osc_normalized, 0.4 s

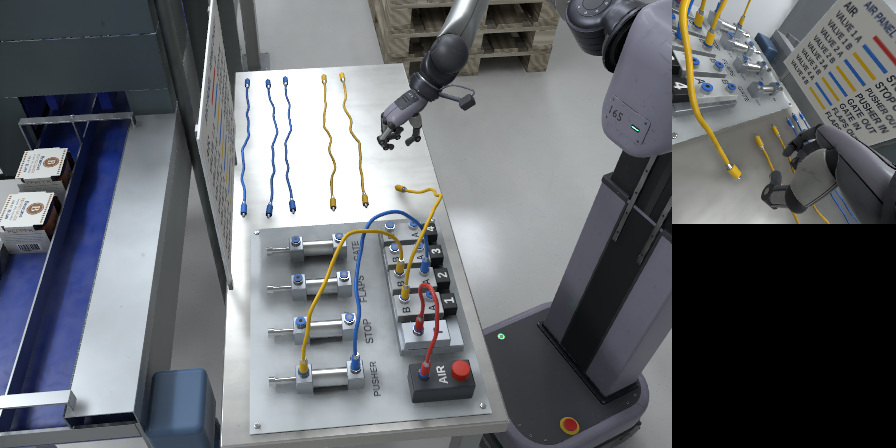R 388 -267 105, 1 4 -100, 100 -6 1, 13, tips 14 21 90, 14 58 91, 5 37 62, -8 34 56. Base. Camera 897 544 893, -29 -62 -73, -91 42 -1

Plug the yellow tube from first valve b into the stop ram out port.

[-0.016, -0.002, -0.075, 0.000, 0.000, 0.000, 0.67, 0.000, 0.000, 0.000, 0.000, 0.000, 0.000, 0.000, 0.000, 0.000, 0.000, 0.000, 0.000, 0.000, 0.000, 0.000]
